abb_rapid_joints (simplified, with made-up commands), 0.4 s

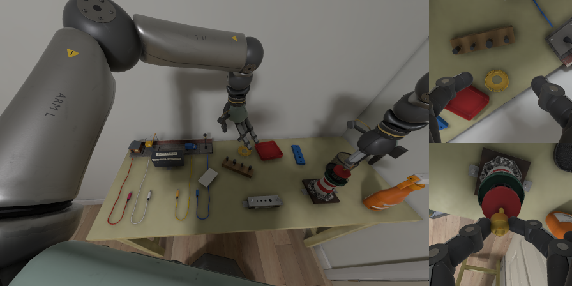R joints -31 140 13 103 -52 34 -168, 515 -416 220, 0 0 -100, 54 -84 0, 13, tips 0 -17 144, 23 83 143, 0 14 145, -23 77 145. L joints 120 4 -118 79 -71 34 39, 580 15 238, 1 0 -100, 55 83 0, 61, tips 0 42 145, 23 -99 132, 0 -37 146, -23 -100 132. Torso joints 802. Base. Head 10 46. Camera 135 11 640, 68 12 -72, 17 -98 0
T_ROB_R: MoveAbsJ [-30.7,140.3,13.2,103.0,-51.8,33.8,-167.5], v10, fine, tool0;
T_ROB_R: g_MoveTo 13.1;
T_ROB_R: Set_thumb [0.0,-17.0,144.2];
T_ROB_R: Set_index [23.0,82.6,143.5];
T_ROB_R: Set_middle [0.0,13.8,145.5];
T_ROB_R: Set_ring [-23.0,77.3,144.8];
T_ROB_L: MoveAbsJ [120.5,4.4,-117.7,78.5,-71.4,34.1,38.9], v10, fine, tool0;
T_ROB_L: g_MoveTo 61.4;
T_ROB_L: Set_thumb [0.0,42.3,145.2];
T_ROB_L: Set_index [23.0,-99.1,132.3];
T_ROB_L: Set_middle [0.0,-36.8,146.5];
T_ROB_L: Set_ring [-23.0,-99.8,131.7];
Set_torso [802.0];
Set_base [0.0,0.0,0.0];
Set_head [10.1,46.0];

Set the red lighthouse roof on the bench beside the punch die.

T_ROB_R: MoveAbsJ [-24.7,133.1,23.3,115.6,-63.9,30.2,-127.6], v200, fine, tool0;
T_ROB_R: g_MoveTo 0.0;
T_ROB_R: Set_thumb [0.0,-1.0,137.4];
T_ROB_R: Set_index [23.0,81.9,143.5];
T_ROB_R: Set_middle [0.0,-9.8,133.9];
T_ROB_R: Set_ring [-23.0,77.4,144.7];
T_ROB_L: MoveAbsJ [118.7,6.7,-120.2,77.6,-70.1,32.8,35.8], v100, fine, tool0;
T_ROB_L: g_MoveTo 64.2;
T_ROB_L: Set_thumb [0.0,41.2,144.7];
T_ROB_L: Set_index [23.0,-103.1,128.5];
T_ROB_L: Set_middle [0.0,-40.4,146.4];
T_ROB_L: Set_ring [-23.0,-103.5,128.0];
Set_head [10.0,46.0];
